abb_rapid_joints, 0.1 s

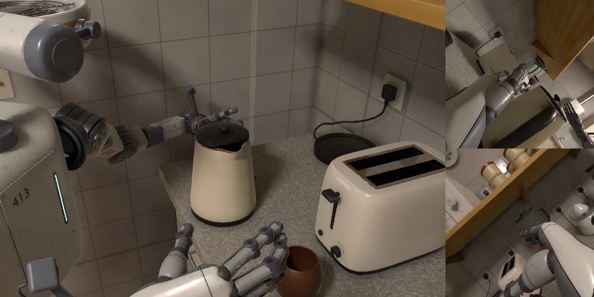R joints 28 62 -20 131 -116 14 -91, 425 -66 1215, 12 99 1, 95 -12 28, 96, tips 15 -12 123, 21 106 124, 4 106 125, -13 107 122, -28 104 102. L joints -23 48 55 55 147 -104 0, 249 465 1046, 17 -97 18, -98 -19 -11, 0, tips 64 -96 79, 23 -81 105, 5 -84 111, -14 -79 105, -31 -69 91. Torso joints 577. Camera 525 -431 1548, -24 83 -50, 96 27 -1
T_ROB_R: MoveAbsJ [27.9,61.7,-20.1,131.5,-115.6,14.0,-90.5], vmax, fine, tool0;
T_ROB_R: g_MoveTo 96.0;
T_ROB_R: Set_thumb [14.9,-12.0,123.1];
T_ROB_R: Set_index [21.1,105.6,124.2];
T_ROB_R: Set_middle [3.9,106.3,125.3];
T_ROB_R: Set_ring [-12.6,106.7,121.6];
T_ROB_R: Set_little [-28.1,104.3,102.2];
T_ROB_L: MoveAbsJ [-22.8,48.4,55.0,54.8,147.1,-104.5,-0.5], vmax, fine, tool0;
T_ROB_L: g_MoveTo 0.0;
T_ROB_L: Set_thumb [64.2,-95.7,79.5];
T_ROB_L: Set_index [23.0,-80.8,105.0];
T_ROB_L: Set_middle [4.5,-84.5,111.0];
T_ROB_L: Set_ring [-13.6,-78.5,105.3];
T_ROB_L: Set_little [-31.4,-68.6,91.2];
Set_torso [577.3];

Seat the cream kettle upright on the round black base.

T_ROB_R: MoveAbsJ [27.7,61.7,-20.1,131.5,-115.6,13.9,-90.6], vmax, fine, tool0;
T_ROB_L: MoveAbsJ [-27.1,44.4,58.4,61.4,147.3,-103.2,1.0], vmax, fine, tool0;
T_ROB_L: Set_thumb [64.1,-95.7,79.3];
T_ROB_L: Set_index [22.9,-81.2,105.0];
T_ROB_L: Set_middle [4.5,-84.6,111.3];
T_ROB_L: Set_ring [-13.7,-78.6,105.3];
T_ROB_L: Set_little [-31.3,-68.3,91.2];
